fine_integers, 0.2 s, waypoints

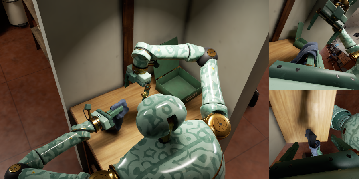R 441 -99 296, -4 17 -98, -98 -20 1, 110. L 426 -7 247, 16 -99 0, -91 -15 38, 5. Base. Camera -268 352 1221, 57 -36 -74, -52 -85 1
44114,-9886,29639,-23402,19189,2179,10962,42634,-686,24660,14589,-8202,10352,458,0,0,0

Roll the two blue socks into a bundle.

44182,-10571,29526,-23402,19211,2172,10962,42583,-703,24982,12945,-11954,13717,0,0,-3,-1
